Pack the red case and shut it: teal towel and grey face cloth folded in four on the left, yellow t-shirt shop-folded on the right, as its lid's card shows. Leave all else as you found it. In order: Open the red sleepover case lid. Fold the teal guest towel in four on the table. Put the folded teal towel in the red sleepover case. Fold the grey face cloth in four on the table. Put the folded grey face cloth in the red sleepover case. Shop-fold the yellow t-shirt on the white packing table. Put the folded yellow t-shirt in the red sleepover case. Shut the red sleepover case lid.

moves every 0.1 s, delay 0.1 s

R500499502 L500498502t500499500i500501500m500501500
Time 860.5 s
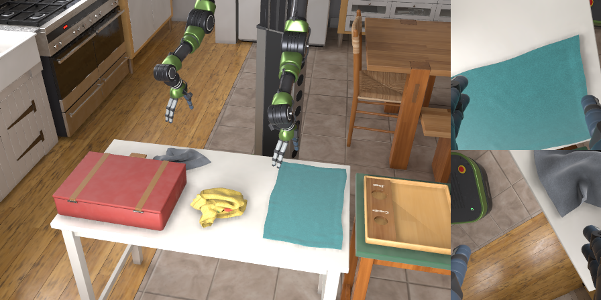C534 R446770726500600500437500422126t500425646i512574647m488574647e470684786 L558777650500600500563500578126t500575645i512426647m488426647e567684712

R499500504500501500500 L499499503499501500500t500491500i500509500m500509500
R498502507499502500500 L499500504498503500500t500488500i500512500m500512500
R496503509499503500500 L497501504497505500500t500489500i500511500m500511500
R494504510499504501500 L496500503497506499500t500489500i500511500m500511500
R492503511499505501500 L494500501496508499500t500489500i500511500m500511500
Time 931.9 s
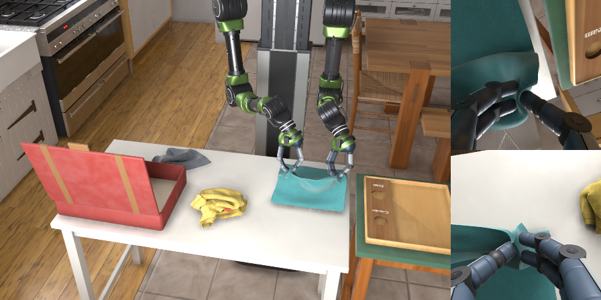C534 R555769618490588453403502525001t500482644i512500645m488500644e512745724 L603770608490588453577477441001t500501643i512484646m488483645e610749724

R508510541491500502500 L508509542491500502500
R508512541491500502500 L508511541491500502500
R508514540491500502500 L508514540491500502500
R508516540491499502500 L508516539491500502500
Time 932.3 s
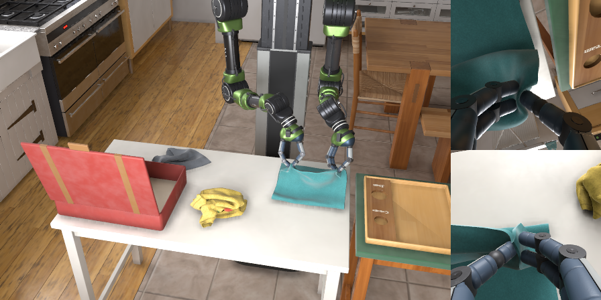C534 R558772630488583445403502525001t500482644i512500645m488500644e508748737 L605772621488583445578474443001t500501643i512484646m488483644e614747742

R508518539491499502500 L508518538491500502500
R508520537491499502500 L508521537491500502500
R507523535491500501500 L507523536491500502500
R507526533491500501500 L506526534491500502500
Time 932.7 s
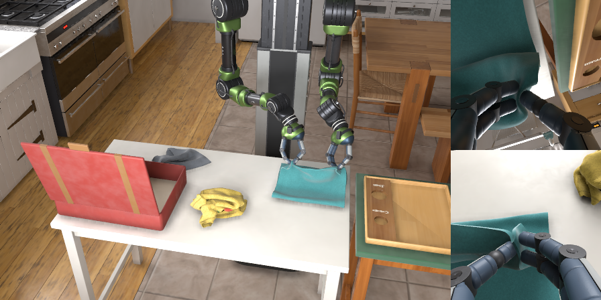C534 R561779643486576437403502524001t500482644i512500645m488500644e500749751 L608779633486576437579470446001t500501643i512484646m488483644e618741762

R506529531491500501500 L506529531491500501500
R506531529491499502500 L506531529491500501500
R505532526491499502500 L505532526491500501500
R505531523492499502500 L504531523492500502500
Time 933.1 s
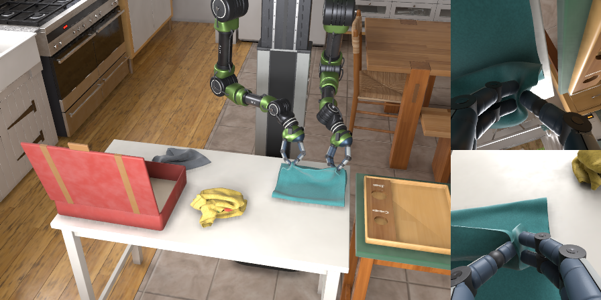C534 R562786650485571431403503524001t500481644i512500645m488500644e495748755 L610786641485571431579466449001t500501643i512484646m488483644e619737770

R504528519494499501500 L503527519494500502500
R503522514495499501500 L502522514495500502500
R502517510 L501517510
L501511506
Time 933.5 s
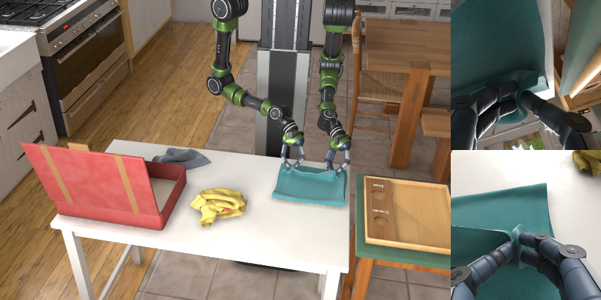C534 R563795656484565426403503523001t500481644i512500645m488500644e491748758 L611794646484566426580464451001t500501643i512484646m488484644e620734775

R501505503499500500500
Rm500482490 L500502501499500500500
hold
hold
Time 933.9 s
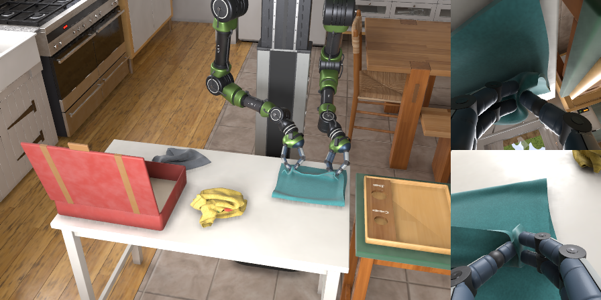C534 R564796657484564425403503523001t500481644i512500645m488500644e490748758 L611797647484565425580464451001t500501643i512484646m488484644e619734776

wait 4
R499500500
hold
hold
hold
R501500503499500500500 L501500503499500500500
R502500506498500500500 L502500506498500500500
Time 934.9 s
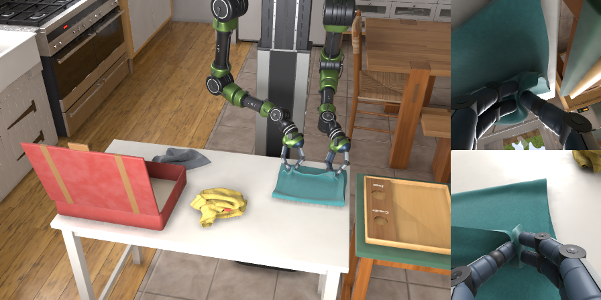C534 R564796657484564425403503523001t500481644i512500645m488500644e490748758 L611796647484564425580464452001t500501643i512484646m488484644e620734776

R502500508497500501500 L503500509497500501500
R502500509497500501500 L502500510
R501500507497500501500 L502500508498500501500
R501500505
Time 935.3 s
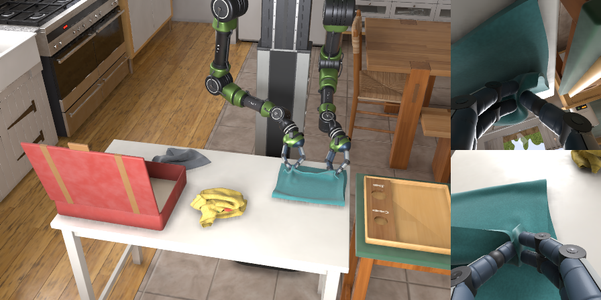C534 R564796659483562423403503523001t500481644i512500645m488500644e489747758 L611797649483562424580463452001t500501643i512484646m488484644e619733777

hold
hold
hold
hold
hold
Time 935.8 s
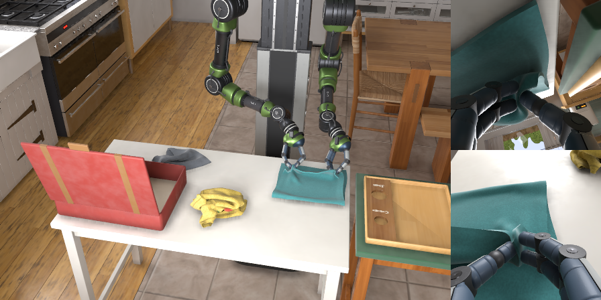C534 R564796660483561423403503524001t500481644i512500645m488500644e489747758 L612797650483562423580463453001t500501643i512484646m488484644e618732778

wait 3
Rt500525488i500482489m500485491 Lt500478485i500522491m500516494
Rt500512495i500499497m500501498 Lt500496495i500509496m500505498
Rt500494500i500521501m500522502 Lt500520501i500492500m500492501
Rt500486502i500529502m500528503 Lt500528502i500485501m500486502
Rt500483503i500529501m500529502 Lt500530502i500482501m500485502
Rt500490502i500516500m500516501 Lt500516501i500490501m500491501
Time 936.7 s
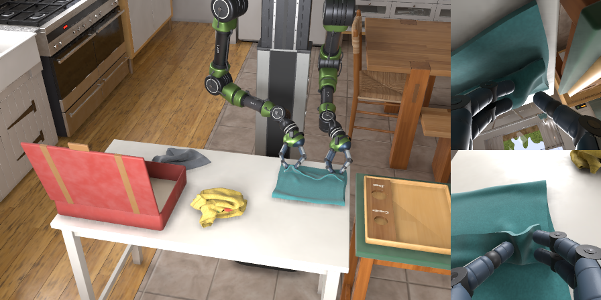C534 R564796660483561423403503523030t500474645i512522647m488521646e489747758 L612797650483562423580463453030t500523645i512475646m488475646e618732778

Ri500505500m500506500 Lt500505500
hold
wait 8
R500498503 L500498503500499501500
R501497507501500500500 L501496507501497503500
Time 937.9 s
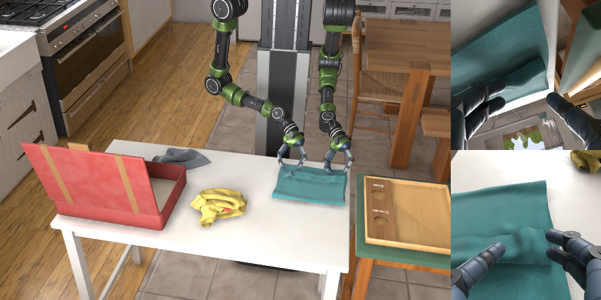C534 R564796660483561423403503523047t500467646i512531647m488531646e489747758 L612797650483562423580463453046t500532645i512469647m488469646e619732778

R502493512502500500500 L502493511503495505500
R503490516504500499500 L503490515504494506500
R503487517505500499500 L503487517506495505500
R503484517506500499500 L503483517507497503500
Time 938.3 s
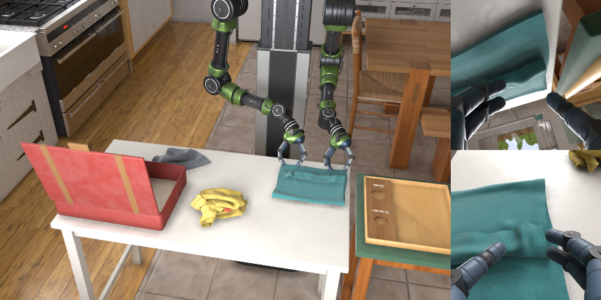C534 R565795663483563424403503523047t500467646i512531647m488531646e487747758 L612795653484563424584468456046t500532645i512469647m488469646e620730780

R503482515508500498500 L503481515508499501500
R503480514510500498500 L503480513510499500500
R502479512512500498500 L503479512511500498500
R502478510513500497500 L502478510512500497500
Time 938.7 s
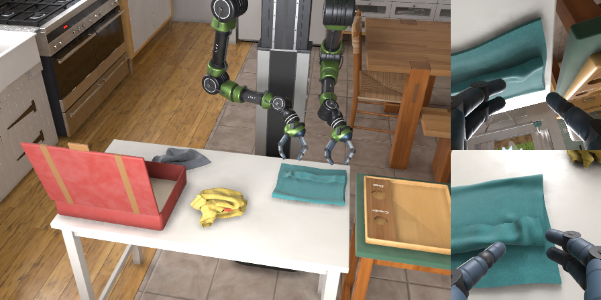C534 R566789668485571431403502524047t500467646i512531647m488531646e486747758 L614788658484570431585474455046t500532645i512469647m488469646e621726786

R502480507512500497500 L501480508512500497500
R502484505510500498500 L500484506510500497500
R501489503
hold
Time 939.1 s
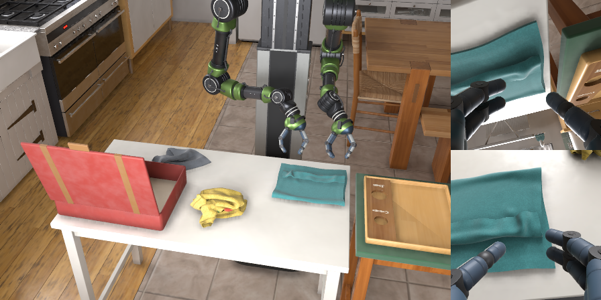C534 R567784670487578439403502524047t500467646i512531647m488531646e487747758 L614783661487578439584476452046t500532645i512469647m488469646e622726786

hold
hold
L500499500
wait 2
R499500496502500499500 L498499496503499500500
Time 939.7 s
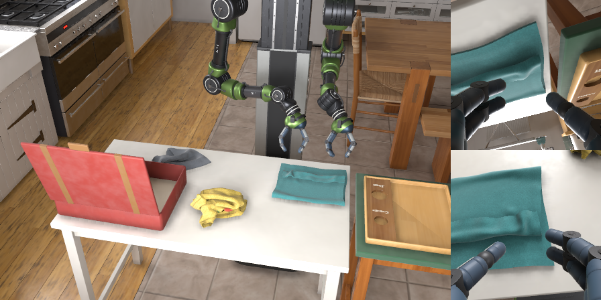C534 R567783671487579440403502524047t500467646i512531647m488531646e487747758 L614783661487578439584477452046t500532645i512469647m488469646e622726786

R499500491504500499500 L496500492505498500500
R499500483508500498500 L492500484509496501500
R499501477511500498500 L489501478512494501500
R498502470514500497500 L486502471515493501500
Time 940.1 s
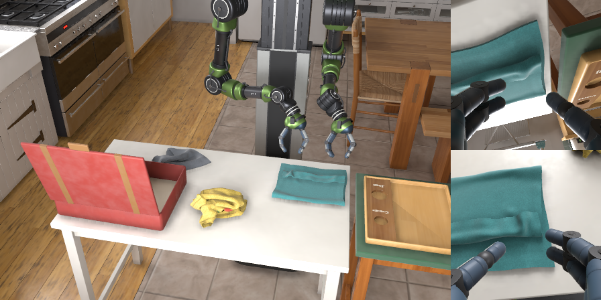C534 R567783669487581443403502524047t500467646i512531647m488531646e489747758 L613783659488581442585479452046t500532645i512469647m488469646e623728783

R497503466516500496500 L484503468518492501500
R496504463518500496500 L483504465520492500500
R495506462519500495500 L484506465521493500500
R495507462520500495500 L485507464521495499500
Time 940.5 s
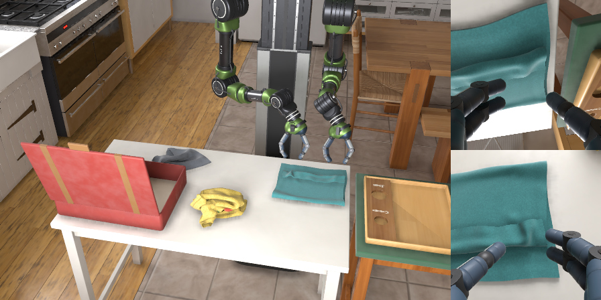C534 R566784660490589456403501525047t500467646i512531647m488531646e498749752 L609784650491589455589487457046t500532645i512469647m488469646e622739765

R494509463520500495500 L487509464521497498500
R493511463520500495500 L489511464521498497500
R492515465519500496500 L491515465520499496500
R492520468519500496500 L492520468519499496500
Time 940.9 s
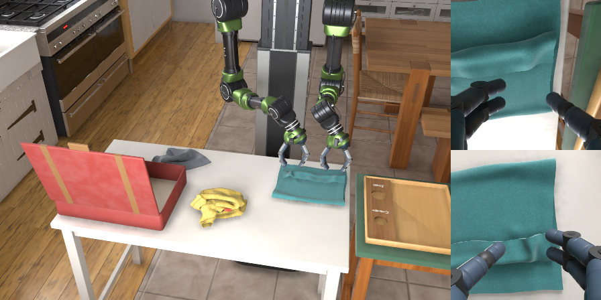C534 R565787648495597476403501525047t500467646i512531647m488531646e507748740 L605787639494597475591495459046t500532645i512469647m488469646e616747743

R493524473517500496500 L493524473518500496500
R495527482514500497500 L495527482514500497500
R497529491510500498500 L497528490511500498500
R498525497506500498500 L499525497
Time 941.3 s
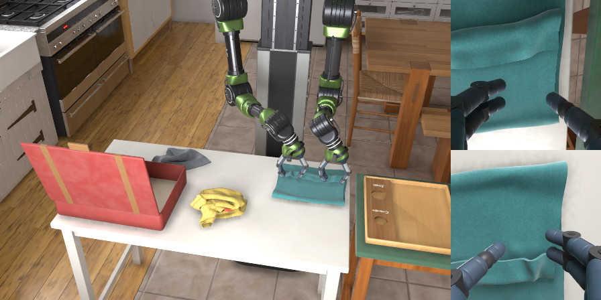C534 R563794640499600495403500525047t500467646i512531647m488531646e512746726 L603794631499600495591499459046t500532645i512469647m488469646e610749724

R499520500 L500520500503500499500
R499512501
R500507501 L500506501
R500503501500500500500
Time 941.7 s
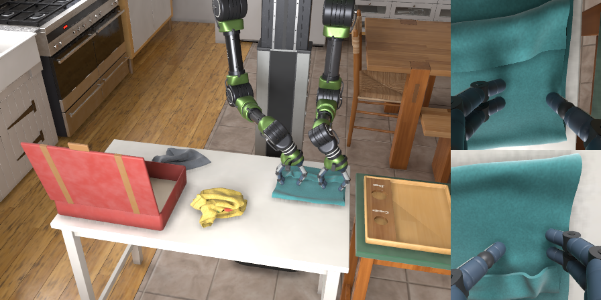C534 R562801639500600500403500525047t500467646i512531647m488531646e512745723 L603801630500600501591500459046t500532645i512469647m488469646e609749721

hold
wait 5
R500499502
hold
hold
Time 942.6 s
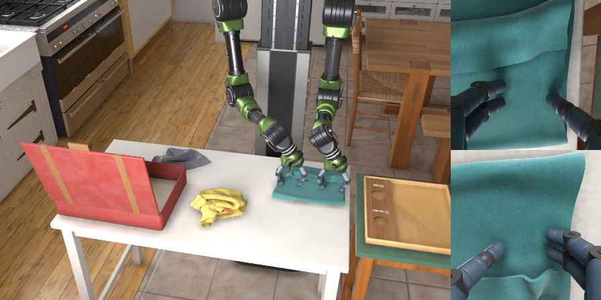C534 R562802639500600500403500525047t500467646i512531647m488531646e512745723 L603802630500600500591500459046t500532645i512469647m488469646e609749721

hold
hold
R500500503 L500499503
R501500505 L500499506
R502500509i500500499 L501500510
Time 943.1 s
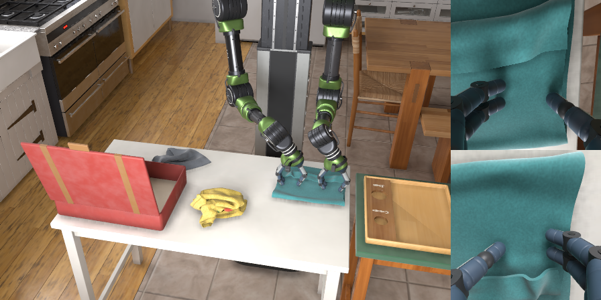C534 R562802639500600500403500525046t500467646i512531647m488531646e512745724 L603802630500600500591500459046t500532645i512469647m488469646e609749721

R502499513 L502500514
R503499517 L503500518
R504499520 L504499520
R504500522i500500501 L504499522
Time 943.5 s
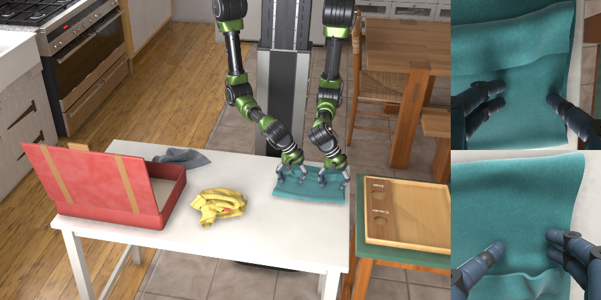C534 R563802644500600500403500525046t500467646i512531646m488531646e511746727 L604802635500600500591500459046t500532645i512469647m488469646e611749725

R504499522 L504500522
R504500523 L504500522
R504499522 L505500523
R504500522 L505499523
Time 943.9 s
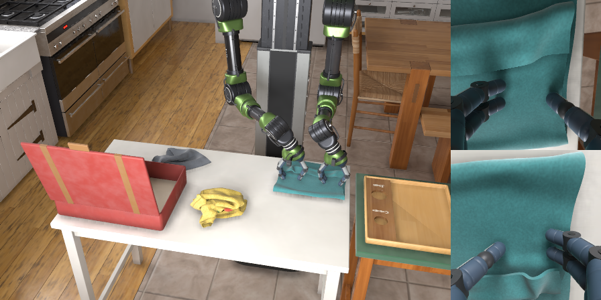C534 R565802650500600500403500525046t500467646i512531647m488531646e510747732 L605802641500600500591500459046t500532645i512469647m488469646e612749732

R505499522 L505499523
R505499523 L504499523
R505499523 L504499522
R505499523 L504499523
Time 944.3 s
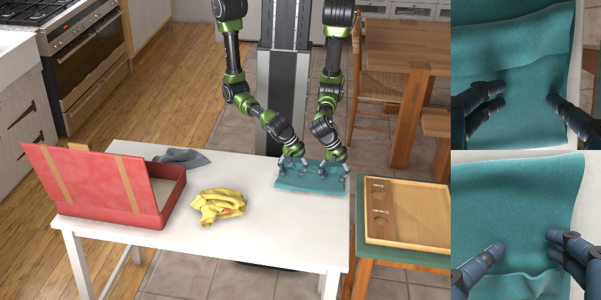C534 R566802656500600500403500525046t500467646i512531647m488531646e509748736 L607802647500600500591500459046t500532645i512469647m488469646e614748737

R504500522 L504499522
R504499521 L504499521
R503500519 L504499519
R503499516 L503499515
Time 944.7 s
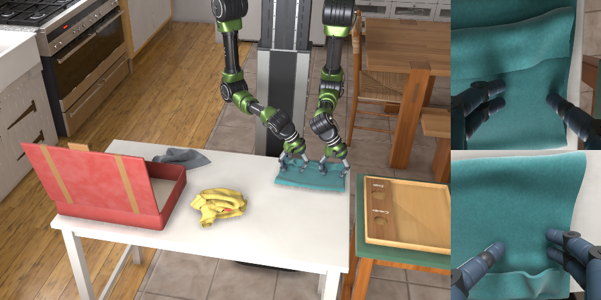C534 R568802663500600500403500525046t500467646i512531647m488531646e506749741 L608802654500600500591500459046t500532645i512469647m488469646e616747744

R502499512 L502500512
hold
hold
hold
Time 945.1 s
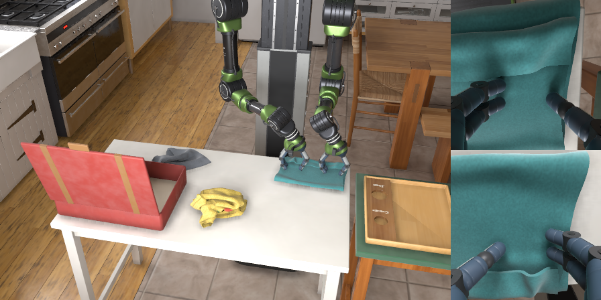C534 R568802666500600500403500525046t500467646i512531647m488531646e505749743 L609802657500600500591500459046t500532645i512469647m488469646e617746746

L500499502
R500500501
hold
hold
hold
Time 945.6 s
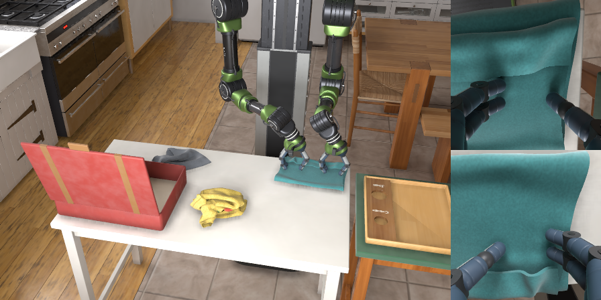C534 R568802666500600500403500525046t500467646i512531647m488531646e505749743 L609802657500600500591500459046t500532645i512469647m488469646e617746747

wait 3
R500500503 L501500503
R501500506 L501501506
R502500510 L502501510
R503500514500500501500 L502501513
R503500516 L503500516
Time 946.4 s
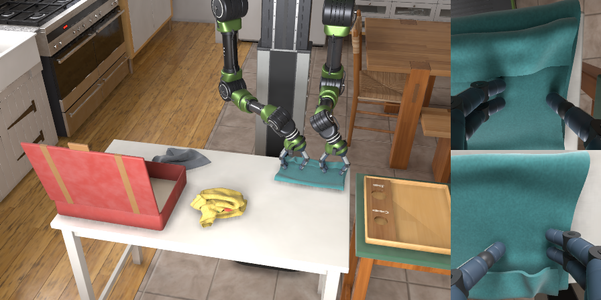C534 R569802667500600500403500525046t500467646i512531647m488531646e504749744 L609802658500600500591500459046t500532645i512469647m488469646e618746749

R503500518 L503500517
R503500518 L504500518
R503500517 L503500517
R504500517 L503500517
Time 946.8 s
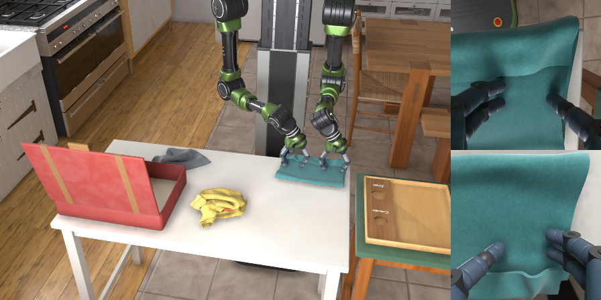C534 R569802671499600500403499525046t500467646i512531647m488531646e503749746 L610802662500600500591500458046t500532645i512469647m488469646e619744752

R503500517 L503499517
R503500515 L503499515
R502499512 L503500512
R501500508 L502500508
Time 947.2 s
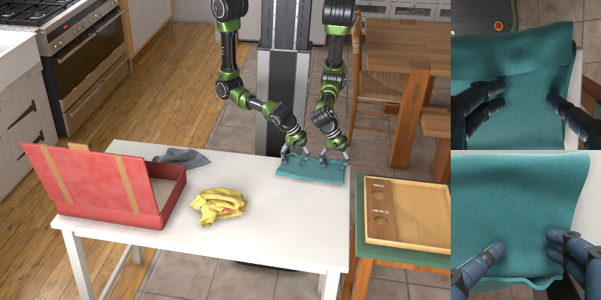C534 R571802676499600500403499525046t500467646i512531647m488531646e501749749 L611802667500600500591500459046t500532645i512469647m488469646e620743757

hold
hold
hold
hold
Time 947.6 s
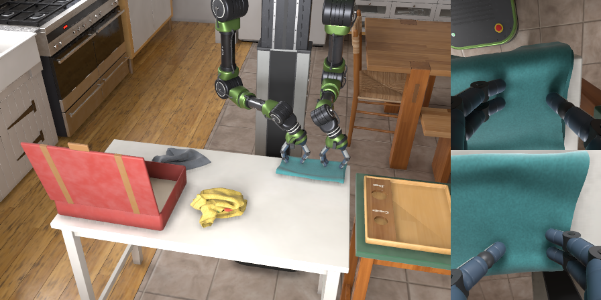C534 R571802678499600500403499525046t500467646i512531647m488531646e501749750 L612802669500600500591500459046t500532645i512469647m488469646e621742759

hold
hold
hold
hold
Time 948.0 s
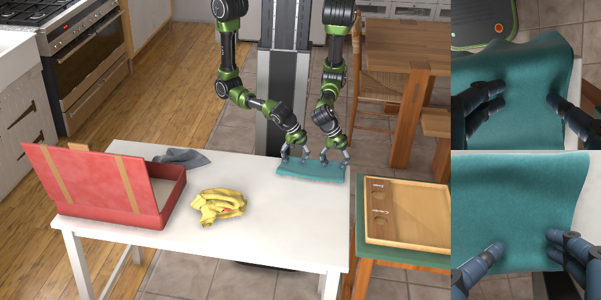C534 R571802678499600500403499525046t500467646i512531647m488531646e500749750 L612802669500600500591500459046t500532645i512469647m488469646e621742759

hold
hold
hold
Ri500500499
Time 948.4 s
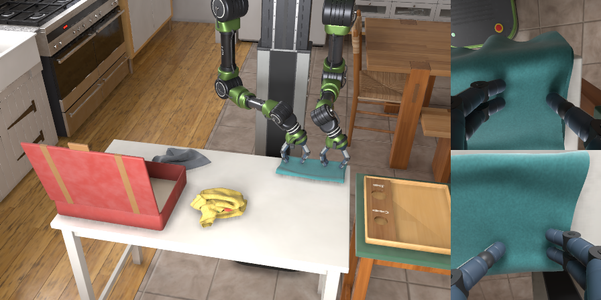C534 R571802678499600500403499525046t500467646i512531647m488531646e501749750 L612802669500600500591500459046t500532645i512469647m488469646e621742759

hold
hold
R500500499 L499500498
R499500496i500500501 L498500496499500500500
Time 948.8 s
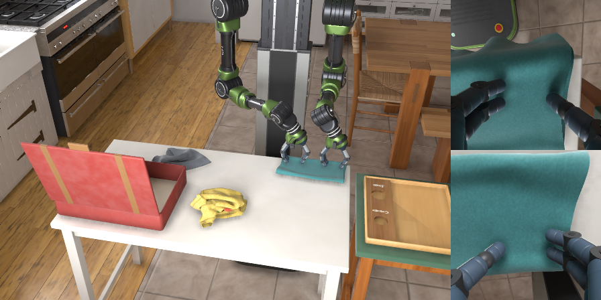C534 R571802678499600500403499525046t500467646i512531646m488531646e501749750 L612802669500600500591500459046t500532645i512469647m488469646e621742759

R498500492500500499500 L497500491
R497500487 L496500487
R496500482t500501500 L495500482
R495500477 L495500478
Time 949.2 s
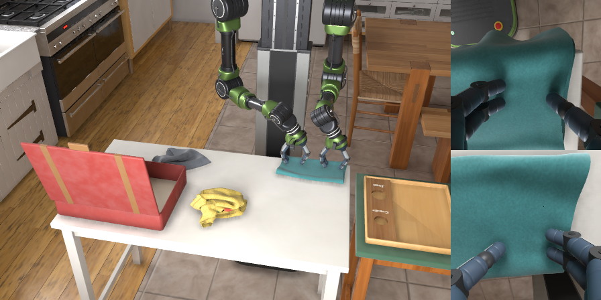C534 R570802676500600500403500525047t500468646i512531647m488531646e502749748 L611802667500600500591500459046t500532645i512469647m488469646e620743756

R494500475 L494500474
R494500473 L494500473i500501500
R494500473 L494500473
R494499473 L493499473
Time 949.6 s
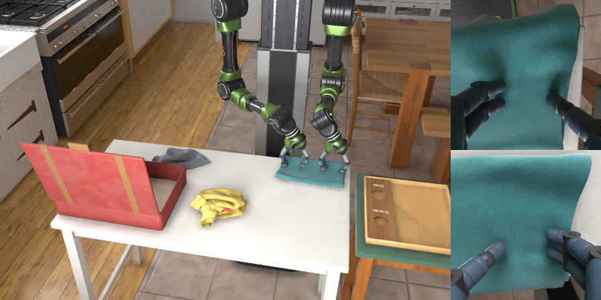C534 R569802669500600501403500525046t500468646i512531647m488531646e504749745 L609802660500600500591500458046t500532645i512469647m488469646e618745750

R493499473 L493499473
R493499473i500500499 L493499473m500500501
R493500473 L494500473
R494500473 L494500472
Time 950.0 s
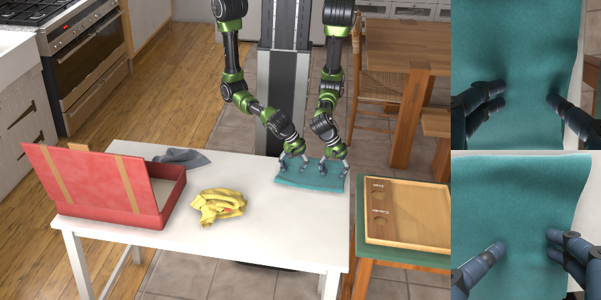C534 R567802661500600501403500525046t500468646i512531647m488531646e507748740 L608802652500600500591500459046t500532645i512469647m488469647e616747742

R494500473 L494500472m500501500
R494499473i500500501 L494499473
R494499473 L494499473
R493499473t500499500 L494499473
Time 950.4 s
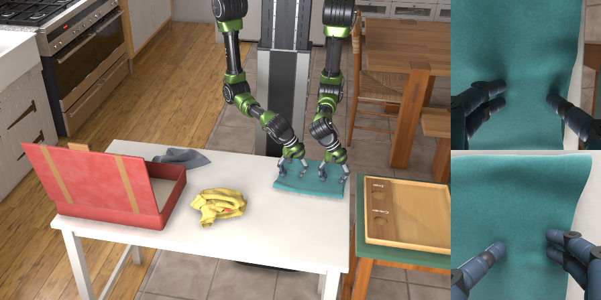C534 R565802652500600501403500525046t500468646i512531646m488531646e509748733 L606802643500600500591500459046t500532645i512469647m488469647e613748734

R494500475 L494500475
R494500477 L494499478
R496499481 L495499482t500500501
R497499486 L496499486i500500499m500500499
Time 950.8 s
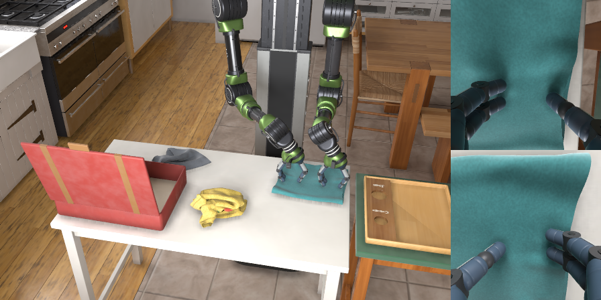C534 R564802644500600501403500525046t500468646i512531647m488531646e511746727 L604802635500600500591500459046t500532645i512469647m488469647e611749726

R498499491 L498500491
Lt500499500
Li500499501
hold
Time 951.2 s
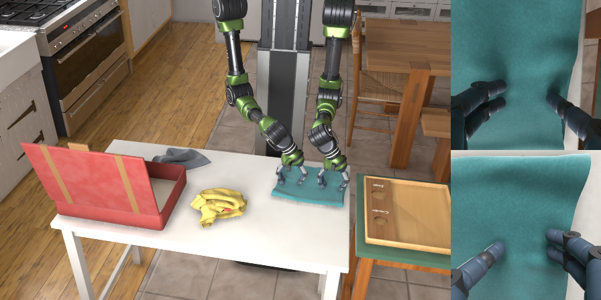C534 R563802640500600501403500525046t500468646i512531647m488531646e512745724 L603802631500600500591500459046t500532646i512470646m488469646e610749722

Lm500499501
hold
Rt500499500i500502500m500501500 Lt500501500i500499500
R499497500t500497500i500504500m500503500 L500496502500499500500t500504499i500497500m500497500
R499493499i500504499 L500492504i500496500m500496500
R498485496499500500500i500504499 L501485508500498499500t500504500i500496500m500496500
R497479493i500501500 L502478512500497499500t500501500i500498500m500499500
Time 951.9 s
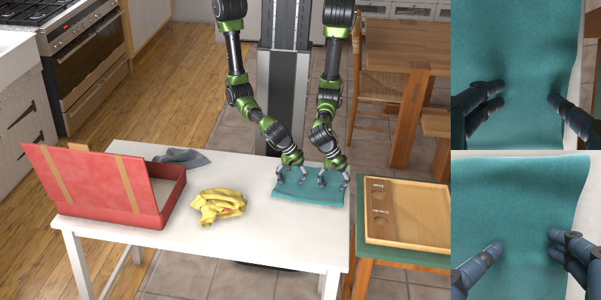C534 R563802640500600500403500525051t500466646i512534647m488533646e512745724 L603802631500600500591500459050t500534645i512467647m488467647e610749722

R497477488 L504476520500496499500i500500499
R497480484 L505479529500495500500i500501500
R498484480i500499500 L505485536500495500500
R499488478 L505489541500496500500
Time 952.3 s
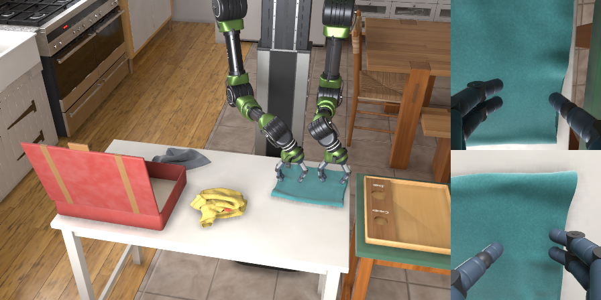C534 R562796637500600499403500525052t500465646i512535647m488534646e513745722 L604795636501600499593499462053t500536645i512466646m488466647e611749726

R500491476 L504492543501497500500
R501493476 L503493544501497500500
R505495475500501500500 L499495543501497500500
R510496475 L495496542500496500500
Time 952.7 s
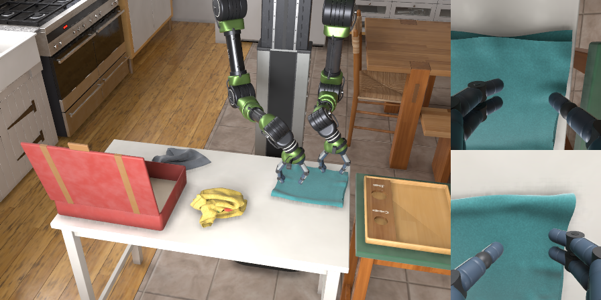C534 R562793630500600500403500525052t500465646i512534646m488534646e515742715 L606793648500600500594499466053t500536645i512466647m488466647e614748736

R517498477500502500500 L486499538
R525501480 L477501532500497500500
R531503484499502500500 L470504525
R532505488499502500500 L468505518501498500500
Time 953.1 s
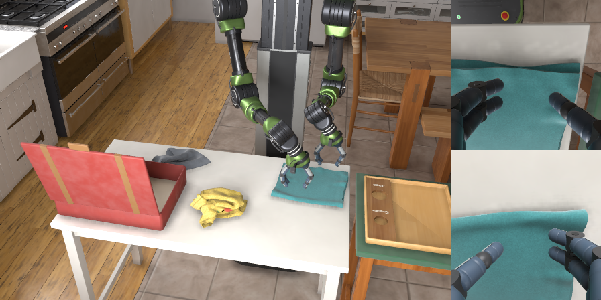C534 R566792622500600500404500526052t500465646i512534646m488534646e518739707 L603792660501600499595499469053t500536645i512466647m488466647e619746745

R529505491 L471505513
R523504495 L476504509
R515502497500501499500 L483503506500499501500
hold
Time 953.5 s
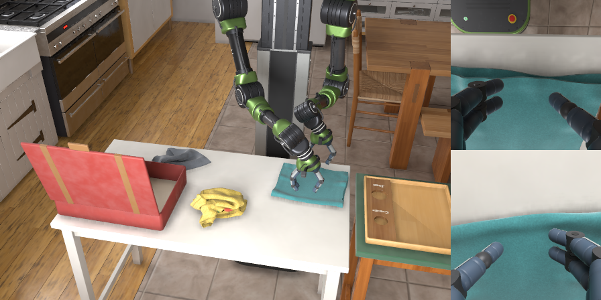C534 R575794619500600500404500528052t500465646i512534646m488534646e523735702 L594794665501600500596499471053t500536645i512466647m488466647e622747743

hold
hold
hold
hold
hold
